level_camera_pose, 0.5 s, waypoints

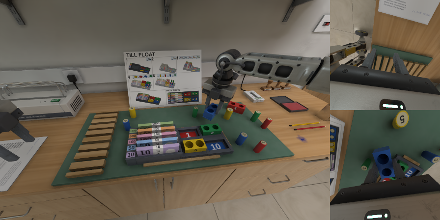R 210 338 406, 1 100 0, 75 0 -66, 39. L -399 290 183, 0 100 0, -12 0 99, 48. Base. Camera 435, 0 65 76, 100 0 0
R553584351501600500575500434039 L400572296500600500488500599048 B500500500

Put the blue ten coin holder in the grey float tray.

R551584324500600500527500404029
